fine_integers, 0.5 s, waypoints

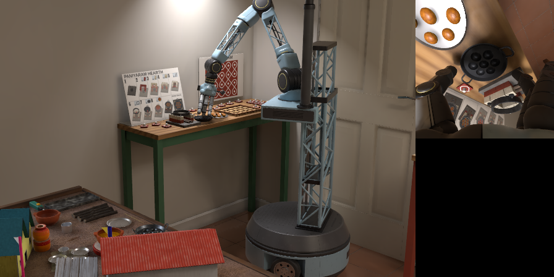R 584 45 53, 17 12 -98, -39 92 5, 124, tips 0 -74 176, 30 123 159, 0 72 178, -30 125 157. Base. Camera -699 3164 770, 36 -90 -25, -93 -37 0
58438,4547,5276,-5757,28873,1261,12355,0,-7446,17576,3034,12306,15852,0,7239,17778,-3034,12458,15687,0,0,0

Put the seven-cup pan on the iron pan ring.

58528,4510,2632,-5638,28893,1253,11072,0,-6746,17576,3034,12501,15663,0,6639,17778,-3034,12377,15776,8,0,4
